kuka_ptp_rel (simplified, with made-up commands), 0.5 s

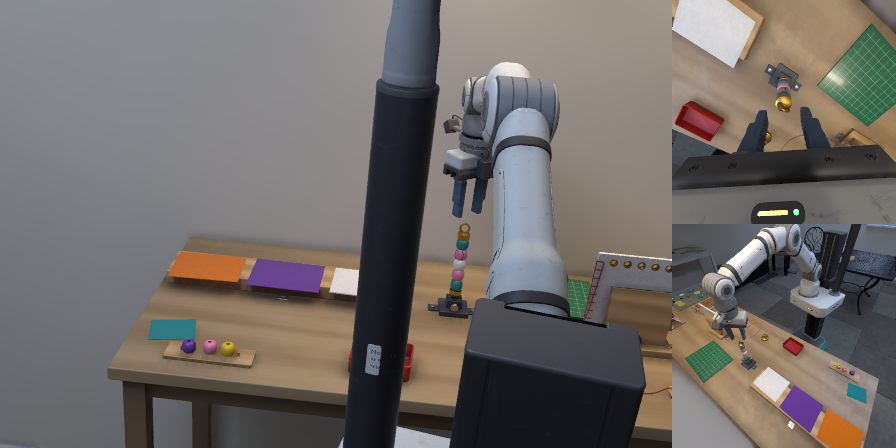R joints -12 48 58 0 73 144, 735 141 1029, 0 0 -100, 74 -67 0, 39. Torso joints 509. Camera -706 45 1588, 89 22 -40, 27 -96 7

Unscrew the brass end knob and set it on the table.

PTP_REL {A1 0.09, A2 0.37, A3 0.34, A4 0.01, A5 -0.68, A6 -0.09}
